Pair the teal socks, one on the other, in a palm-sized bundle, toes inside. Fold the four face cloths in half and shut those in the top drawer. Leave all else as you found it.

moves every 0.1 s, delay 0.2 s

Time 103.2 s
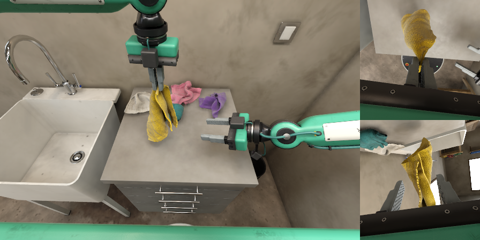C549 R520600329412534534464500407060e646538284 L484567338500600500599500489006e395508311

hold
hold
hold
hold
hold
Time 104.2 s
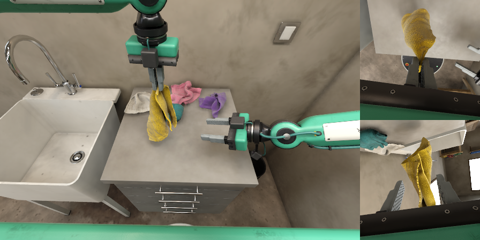C549 R520600329412534534464500407060e646538284 L484567338500600500599500489006e395508311

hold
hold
R490501501500506500493e478477523
R482503505500512500486e459463541
R480505508500514499500e456471542 L497499499
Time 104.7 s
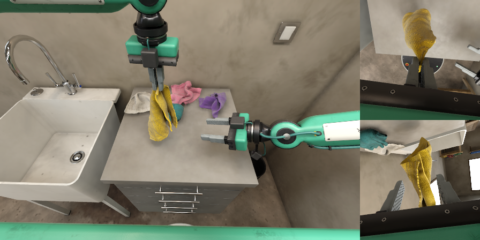C549 R520600329412534535463500407059e646538284 L484567338500600500599500489006e395508311

R481506507500514499493e461487537
R482505506500514500500e464499535
R482504506500514500493e465508533
R482504506501514500500e468515531
R481505506501514500492e467520530
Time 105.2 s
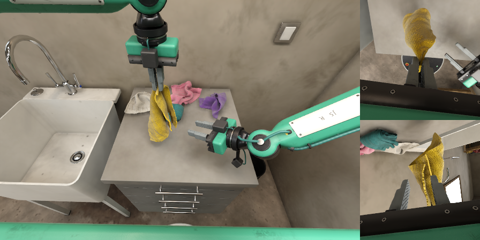C549 R509603333424534556441500419032e626526304 L484567338500600500599500489006e395509311

R480505506500514500500e469525528
R482504506500513500500e472528523
R490502503500509500500e483518514
R497500500
hold
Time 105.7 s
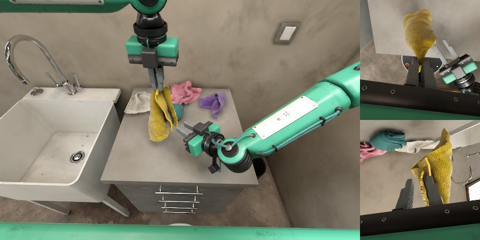C549 R500605336440534572423500436024e609537319 L484567338500600500599500489006e395508310

hold
hold
hold
hold
R501499500
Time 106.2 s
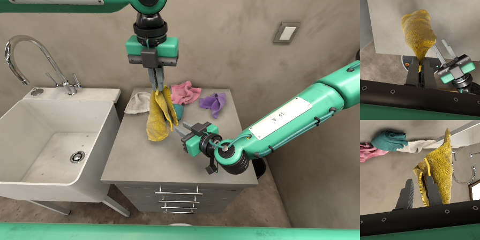C549 R500606337441534573422500437024e607539321 L484567338500600500599500489006e395508311

hold
R501499499
hold
hold
hold
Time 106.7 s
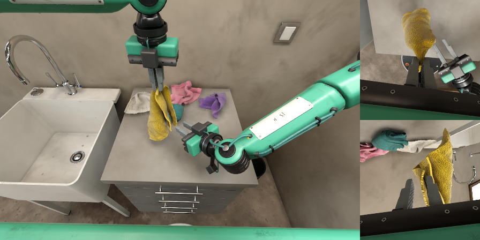C549 R500606337441534573422500437024e607539320 L484567338500600500599500489006e395508311

hold
hold
hold
hold
hold
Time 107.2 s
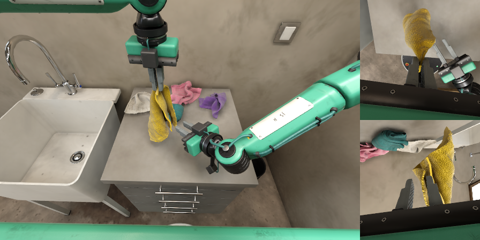C549 R500606337441534573422500437024e607539320 L484567338500600500599500489006e395508311

hold
hold
hold
hold
hold
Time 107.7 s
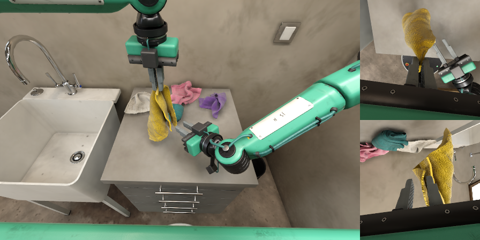C549 R500606337441534573422500437024e607539320 L484567338500600500599500489006e395508311

hold
hold
hold
hold
hold
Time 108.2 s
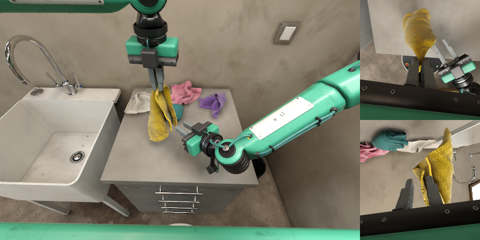C549 R500606337441534573422500437024e607539320 L484567338500600500599500489006e395508311

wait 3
R499500499
R496501503
R494503507
R492504508
R492504507
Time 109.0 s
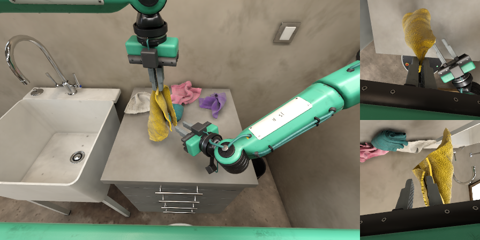C549 R499606337441534573422500437024e606539321 L484567338500600500599500489006e395508311

R492503508
R492503508
R492503508
R493503507
R495502504
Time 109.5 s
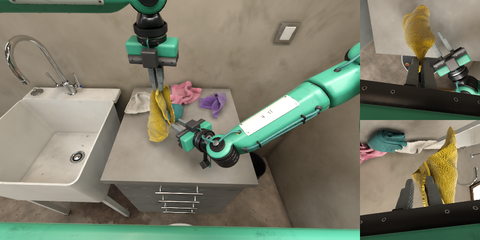C549 R495608343441534573422500438024e603541323 L484567338500600500599500489006e395508311

hold
R500499499
R501499499
hold
hold
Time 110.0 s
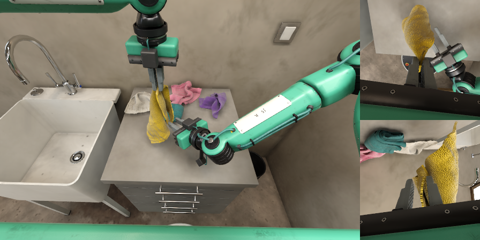C549 R493609345441534573422500437024e601541324 L484567338500600500599500489006e395508310

hold
hold
hold
hold
hold
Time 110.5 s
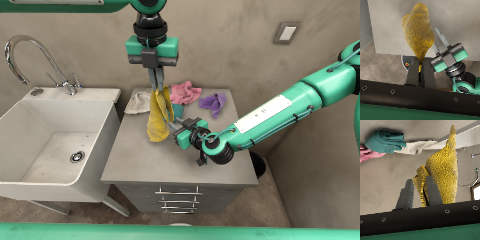C549 R493609345441534573422500437024e601541324 L484567338500600500599500489006e395508311

hold
hold
hold
hold
hold
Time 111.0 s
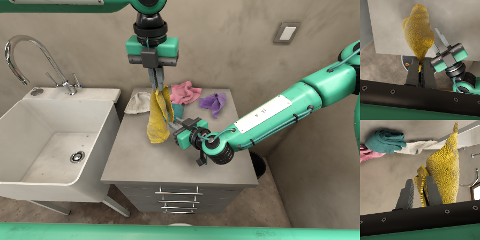C549 R493609345441534573422500437024e601541324 L484567338500600500599500489006e395508311

hold
hold
hold
hold
R501497499
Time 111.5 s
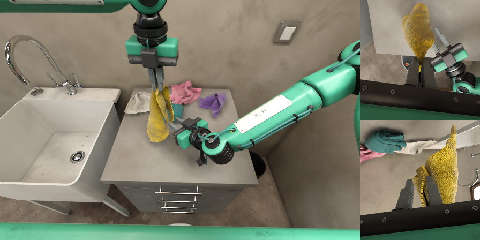C549 R493609345441534573422500437024e601541324 L484567338500600500599500489006e395508311

R503494500500500500496
R504493500
R504494500
R501496501
R498499503
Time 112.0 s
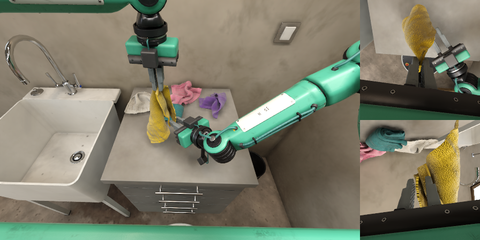C549 R494608345441534573422500437020e603540323 L484567338500600500599500489006e395508310

R496500504
R496500504
R497499503
R497499503
hold
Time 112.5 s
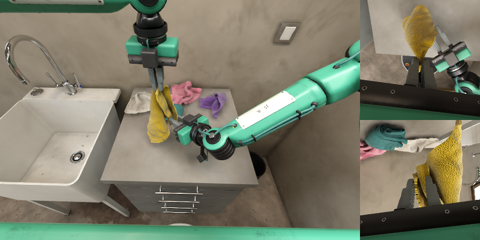C549 R493607347441534573422500437020e602539323 L484567338500600500599500489006e395508310

hold
hold
hold
hold
hold
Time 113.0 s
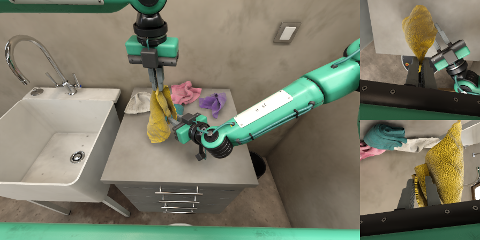C549 R493607348441534573422500437020e602539323 L484567338500600500599500489006e395508311

hold
hold
hold
hold
hold
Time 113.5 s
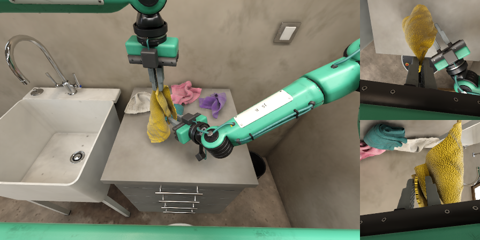C549 R493607348441534573422500437020e602539323 L484567338500600500599500489006e395508311

hold
hold
hold
hold
hold
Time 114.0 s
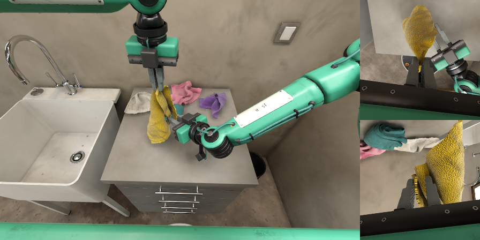C549 R493607348441534573422500437020e602539323 L484567338500600500599500489006e395508311

R501499499501500500494
R502499499501500500490
hold
R501499499500500500495
R501499499500500500495
hold
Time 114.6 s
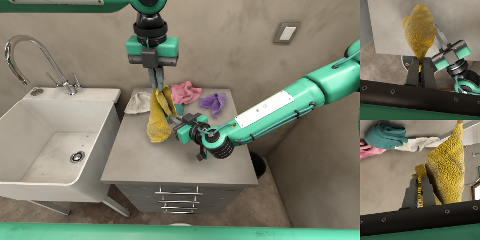C549 R493607348441534574422500437009e602539323 L484567338500600500599500489006e395508311

R501499498
hold
R500500499500500500490
hold
R500499499
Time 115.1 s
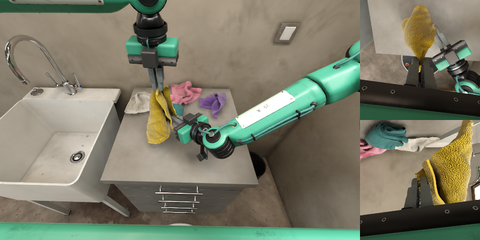C549 R494607348441534573422500437003e603539323 L484567338500600500599500489006e395508311

hold
hold
hold
hold
hold
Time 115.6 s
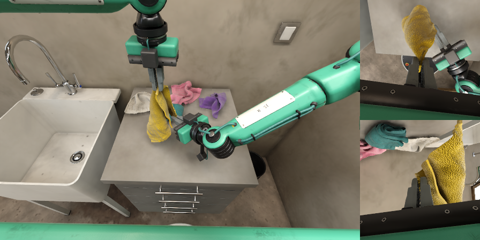C549 R494607348441534573422500437003e603539323 L484567338500600500599500489006e395508311

hold
hold
hold
hold
hold
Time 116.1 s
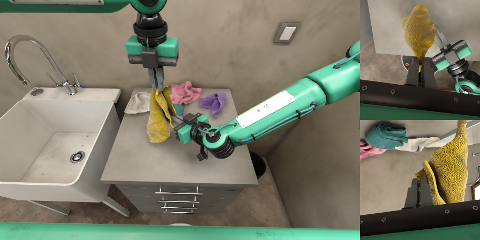C549 R494607348441534573422500437003e603539323 L484567338500600500599500489006e395508311

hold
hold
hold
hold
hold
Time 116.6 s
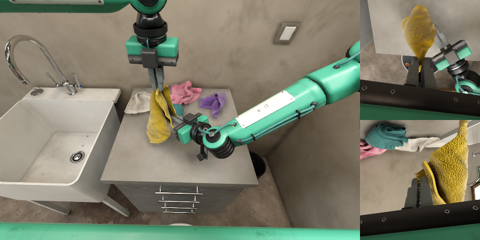C549 R494607348441534573422500437003e603539323 L484567338500600500599500489006e395508311

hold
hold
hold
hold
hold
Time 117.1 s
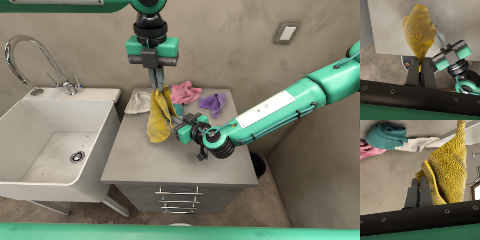C549 R494607348441534573422500437003e603539323 L484567338500600500599500489006e395508311

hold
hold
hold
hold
R510496494500493500500 L501500498500505500500
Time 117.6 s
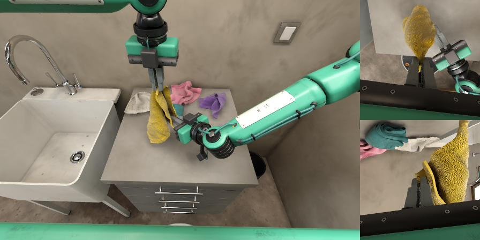C549 R494607348441534573422500437003e603539323 L484567338500600500599500489006e395508311

R520492489500485500500e550502473 L502501498500511500500
R525490486500482500500e559504465 L504500497500514500500
R525490486500482500500 L505500497500515500500
R523490486500482500500 L503500497500515500500
R522491487500482500500 L502501497500515500500
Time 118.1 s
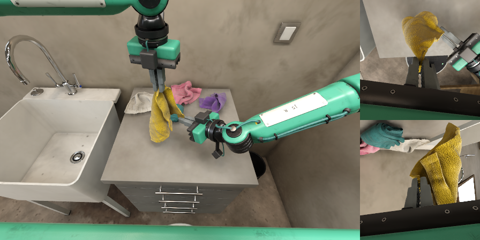C549 R501604344428534560436500423003e618540313 L485567337500600500596500473006e395510312

R522491487500482500500 L502501497500515500500e503503503
R522490487500482500500 L502501498500515500500
R520489489500485500500 L503500497501515500500
R516489493500487500500 L503501497500515500500
R513489494499488500500 L503501497500515500500
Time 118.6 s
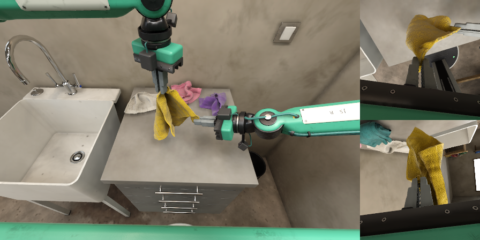C549 R514599338412534534464501407003e641544293 L486568337500600500585500448006e396512313

R514488495500488500500 L502502497500516500500
R514487495500488500500 L502501497500516500500
R513488495500488499500 L503501497500515500500e503503503
R511489495499492493500 L504501497500513500500
R509490496499496486500e497471501 L504502497500512500500
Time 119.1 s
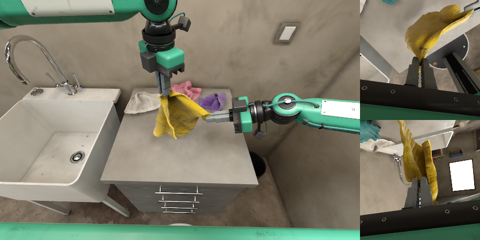C549 R522594336408534516483500402003e650552281 L488569336500600500569500427006e398515316

R508490497499498482500 L503502497500511499500
R508491497499499481500 L503502497500510499500
R509490497499499481500 L504501497500510500500
R509490498499499481500 L504501497500511500500
R509491498499499482500 L504502498501511500500
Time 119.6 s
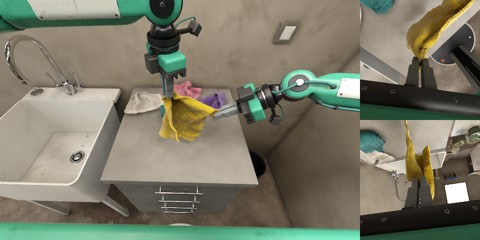C549 R528588334419558508491501400003e649538280 L491570335500600500550500413006e400516317

R509491498499499482500e484465505 L504502498501510500500
R509490498499498482500 L504502497500510500500
R509490497499498481500 L504502497500511499500
R508491497499499481500e482475508 L504502498500511499500
R508490498499499482500e481476508 L504501497500510500500
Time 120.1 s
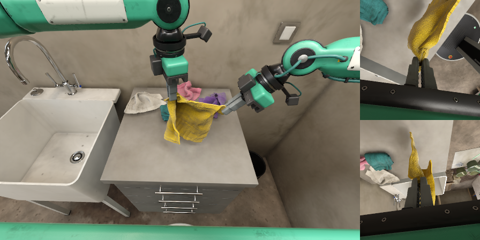C549 R534583334443582505494502400003e642520281 L494572334500600500532500405006e402518319

R509490498499499482500 L504502497500510500500
R510490498499499482500 L504502497500511500500
R509490497499499482500 L504502498500511500500e506502503
R508490497499498482500 L504501498500510500500
R509490498499498482500 L504501497500510500500
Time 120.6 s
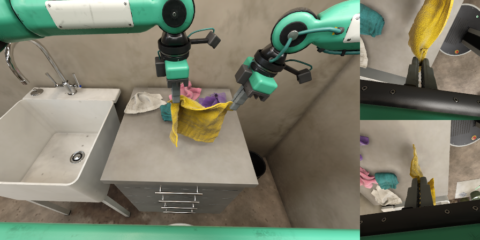C549 R539578333474596502496501400003e631505283 L497573333500600500513500401006e404521321

R508491498499499483500e476484509 L504501497500510500500
R505494498499499489500e485492508
Re494499505 L501500499501502500500
L500500499
R500499498500500500500
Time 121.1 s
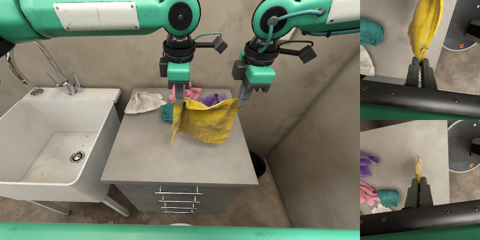C549 R543574332499600500498500400003e620495286 L499574333500600500499500400006e407521322

hold
hold
hold
hold
hold
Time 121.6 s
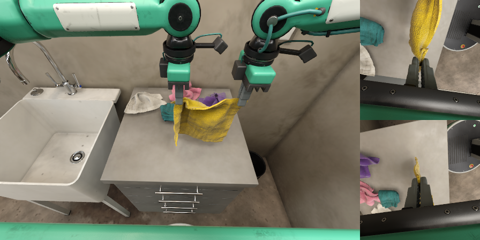C549 R543574332500600500498500400003e620495286 L499574333500600501498501400006e407521322

hold
hold
hold
hold
hold
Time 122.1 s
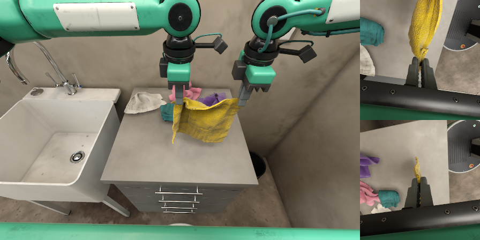C549 R543574332500600500498500400003e620495286 L499574333500600501498501400006e407521322

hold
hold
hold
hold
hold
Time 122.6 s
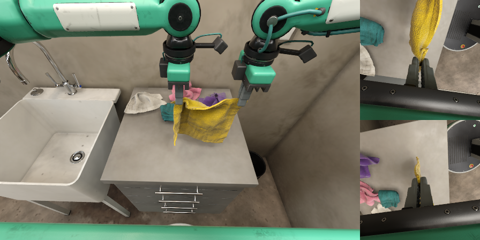C549 R543574332500600500498500400003e620495286 L499574333500600501498501400006e407521322

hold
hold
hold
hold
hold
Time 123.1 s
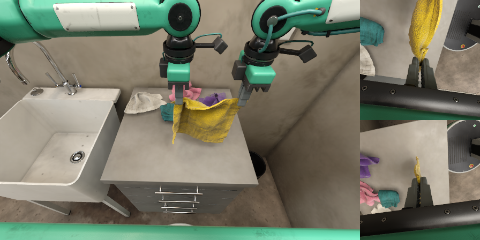C549 R543574332500600500498500400003e620495286 L499574333500600501498501400006e407521322

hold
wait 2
R501500499 L497499499
R504500499 L495499499
R505499499 L493499498
R505499498 L493499498
